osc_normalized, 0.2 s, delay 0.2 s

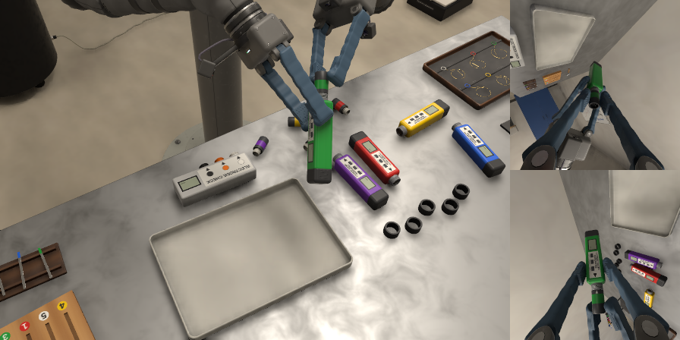R 735 132 1042, 61 54 -58, -56 -22 -80, 34. L 678 160 1069, 87 -35 -34, 49 62 61, 20. Camera 1248 -18 1566, -62 7 -78, 11 99 0

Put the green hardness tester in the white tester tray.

[0.000, 0.000, 0.000, 0.000, 0.000, 0.000, 1.00, 0.003, -0.003, -0.005, 0.000, 0.000, 0.000, 0.29]
